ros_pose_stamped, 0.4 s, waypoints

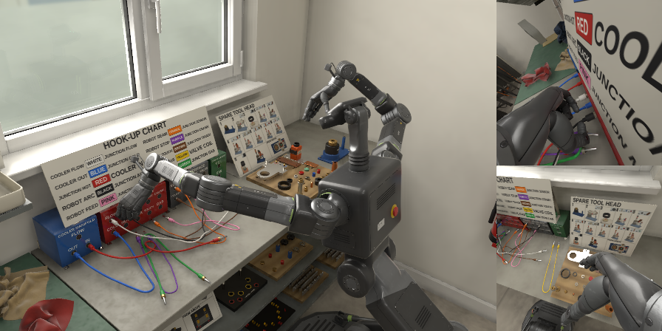R 396 -281 331, -27 55 -79, 94 -3 -34, 96, tips 15 -12 123, 21 106 124, 4 106 125, -13 107 122, -28 104 102. L 680 478 90, 20 0 -98, 3 -100 0, 11, tips 18 -28 107, 18 -65 108, 6 -43 74, -10 -40 66, -22 -40 58. Base. Camera -428 1182 974, 56 -69 -47, -77 -64 2
right_pose: {position: {x: 0.3964, y: -0.2809, z: 0.3312}, orientation: {x: -0.712, y: -0.622, z: -0.084, w: 0.314}}
right_gripper: {position: 0.0960}
right_thumb: {thumb_x: 0.0150, thumb_y: -0.0120, thumb_z: 0.1231}
right_index: {index_x: 0.0211, index_y: 0.1056, index_z: 0.1242}
right_middle: {middle_x: 0.0040, middle_y: 0.1063, middle_z: 0.1253}
right_ring: {ring_x: -0.0125, ring_y: 0.1067, ring_z: 0.1216}
right_little: {little_x: -0.0281, little_y: 0.1044, little_z: 0.1022}
left_pose: {position: {x: 0.6797, y: 0.4776, z: 0.0902}, orientation: {x: -0.995, y: -0.013, z: -0.098, w: 0.001}}
left_gripper: {position: 0.0110}
left_thumb: {thumb_x: 0.0180, thumb_y: -0.0279, thumb_z: 0.1065}
left_index: {index_x: 0.0179, index_y: -0.0646, index_z: 0.1077}
left_middle: {middle_x: 0.0064, middle_y: -0.0432, middle_z: 0.0737}
left_ring: {ring_x: -0.0099, ring_y: -0.0402, ring_z: 0.0657}
left_little: {little_x: -0.0217, little_y: -0.0396, little_z: 0.0583}
base: {forward: 0.0000, left: 0.0000, turn_left: 0.000}

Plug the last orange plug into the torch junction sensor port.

right_pose: {position: {x: 0.3954, y: -0.2804, z: 0.3317}, orientation: {x: -0.712, y: -0.622, z: -0.084, w: 0.314}}
right_thumb: {thumb_x: 0.0149, thumb_y: -0.0120, thumb_z: 0.1231}
left_pose: {position: {x: 0.6406, y: 0.4346, z: 0.1184}, orientation: {x: -0.994, y: 0.017, z: -0.106, w: -0.005}}
left_gripper: {position: 0.0093}
left_thumb: {thumb_x: 0.0173, thumb_y: -0.0295, thumb_z: 0.1065}
left_index: {index_x: 0.0175, index_y: -0.0644, index_z: 0.1081}
left_middle: {middle_x: 0.0063, middle_y: -0.0431, middle_z: 0.0743}
left_ring: {ring_x: -0.0100, ring_y: -0.0403, ring_z: 0.0656}
left_little: {little_x: -0.0208, little_y: -0.0395, little_z: 0.0597}
base: {forward: 0.0000, left: -0.0001, turn_left: 0.000}
